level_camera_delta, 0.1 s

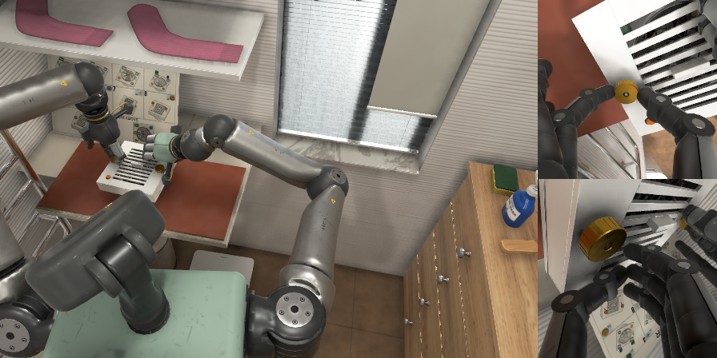R -298 818 764, -63 61 48, -77 -57 -29, 0, tips 0 -8 144, 23 6 147, 0 6 148, -23 1 146. L -402 820 741, 0 100 0, 73 0 -68, 21, tips 0 19 145, 23 -78 145, 0 -20 147, -23 -85 143. Base. Camera 944, 2 77 63, 100 -2 0

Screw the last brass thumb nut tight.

R499506500500500499500t500502499i500496498m500497499r500501500 L500501501500497500501t500501500i500500500m500500499r500500500 B500500500
